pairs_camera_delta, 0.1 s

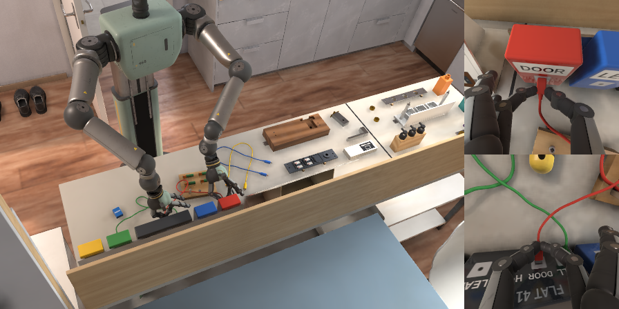R -272 244 1715, 13 63 76, 85 -46 24, 0, tips 0 -9 143, 23 92 137, 0 3 144, -23 96 135. L -38 186 1785, 27 94 23, -90 33 -29, 8, tips 0 13 142, 23 -78 145, 0 -13 145, -23 -78 145. Base. Camera 1558, 7 -63 -77

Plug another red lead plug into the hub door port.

R: position x=+0 y=+2 z=+0 rotation rx=+0.1 ry=+0.0 rz=+0.0 grip=+1 thumb thumb_x=+0 thumb_y=-6 thumb_z=+1 index index_x=+0 index_y=+10 index_z=-8 middle middle_x=+0 middle_y=+7 middle_z=+3 ring ring_x=+0 ring_y=+7 ring_z=-6 | L: position x=+2 y=+5 z=-1 rotation rx=-0.2 ry=-0.1 rz=+0.1 grip=-8 thumb thumb_x=+0 thumb_y=-28 thumb_z=-17 index index_x=+0 index_y=+0 index_z=+0 middle middle_x=+0 middle_y=+46 middle_z=-34 ring ring_x=+0 ring_y=+0 ring_z=+0 | base forward=+0 left=+0 turn_left=+0.0
